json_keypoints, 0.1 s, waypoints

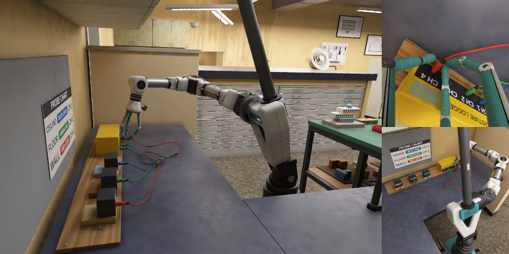R 720 -346 781, 23 8 -97, -22 97 3, 16, tips 0 -28 199, 6 4 199, -6 4 200. Base. Camera 624 1034 1223, -17 -95 -26, -99 16 3
{"arm": {"points": [693.1, -355.6, 897.7, 724.3, -363.2, 780.7, 716.3, -328.4, 781.7], "thumb": [0.0, -28.1, 199.1], "index": [6.5, 3.6, 199.4], "middle": [-6.4, 3.7, 199.8]}, "base": [0.0, 0.0, 0.000]}

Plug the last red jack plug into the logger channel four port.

{"arm": {"points": [688.4, -358.0, 896.3, 715.5, -357.3, 779.0, 712.6, -337.6, 780.1], "thumb": [0.0, -24.1, 200.1], "index": [3.1, 1.9, 199.4], "middle": [-2.3, 1.3, 199.7]}, "base": [-0.1, 0.0, 0.000]}
